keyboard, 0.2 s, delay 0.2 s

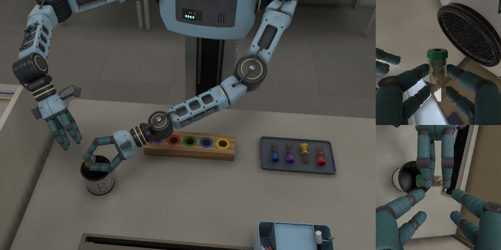R -324 843 676, 42 75 -51, 19 -63 -76, 36, tips 19 -26 131, 19 26 131, -19 26 131, -19 -26 131. L -271 897 645, -88 23 -41, 44 70 -57, 17, tips 19 15 130, 19 -18 132, -19 -17 132, -19 16 131. Base. Camera 1052, 0 75 66, 100 0 0

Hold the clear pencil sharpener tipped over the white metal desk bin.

R> d2 f3 s1 L> i21 q5 j10 x15
